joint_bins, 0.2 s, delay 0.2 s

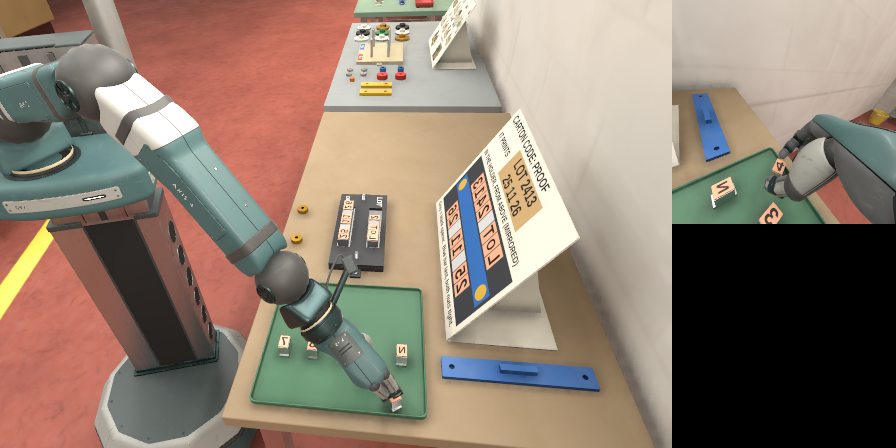R joints -48 66 71 -2 41, 538 575 61, -13 44 -89, 96 28 0, 19, tips 15 23 124, 15 70 126, 7 44 74. Torso joints 765. Base. Camera 885 461 671, -77 11 -63, 18 98 -5

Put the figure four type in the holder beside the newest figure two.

129 133 120 131 128 49 128 128 128 128 128 128 128 128 128 128 128 128 128
